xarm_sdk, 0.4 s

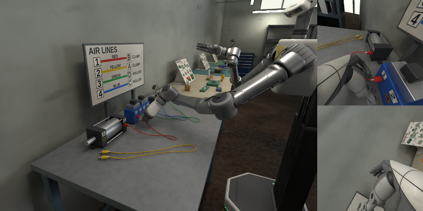R 589 -162 457, 74 65 17, 66 -75 3, 104, tips 9 -10 133, 25 112 135, 7 113 135, -11 113 131. L 811 370 42, 67 -15 -73, 4 -97 24, 26, tips 14 -22 127, 19 -81 129, 7 -46 77, -11 -44 67. Base. Camera 308 1232 490, 39 -86 -35, -91 -42 1
right.set_servo_cartesian([589.3, -162.4, 456.9, 10.3, -79.9, -149.0])
right.set_gripper_position(850)
right.move_thumb(8.8, -9.9, 133.1)
right.move_index(24.9, 112.3, 134.9)
right.move_middle(6.5, 112.7, 135.3)
right.move_ring(-11.4, 113.1, 131.3)
left.set_servo_cartesian([811.2, 369.9, 42.0, 162.0, -40.1, 14.4])
left.set_gripper_position(211)
left.move_thumb(14.5, -21.8, 127.1)
left.move_index(18.6, -81.2, 128.7)
left.move_middle(7.2, -46.2, 76.8)
left.move_ring(-11.0, -44.1, 67.4)
base.move(0.0, 0.0, 0.0)

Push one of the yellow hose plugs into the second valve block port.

right.set_servo_cartesian([590.0, -162.0, 456.5, 10.0, -79.9, -148.7])
right.move_index(24.9, 112.2, 134.9)
right.move_ring(-11.4, 113.0, 131.4)
left.set_servo_cartesian([795.2, 369.8, 72.2, 162.7, -40.4, 12.9])
left.set_gripper_position(311)
left.move_thumb(13.3, -13.4, 127.2)
left.move_index(16.6, -88.2, 129.1)
left.move_middle(6.2, -46.7, 80.2)
left.move_ring(-11.0, -43.3, 71.7)
